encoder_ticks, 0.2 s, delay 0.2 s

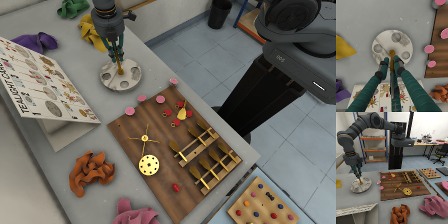R joints 35 20 70 55 -17 64 -108, 471 -496 124, 0 0 -100, -58 81 0, 19. Torso joints 862. Base. Camera 703 23 700, -35 -29 -89, -75 66 8
2445,2279,2847,2670,1849,2781,818,19,862,0,0,2048

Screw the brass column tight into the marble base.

2507,2197,2836,2695,1854,2769,409,0,862,0,0,2048
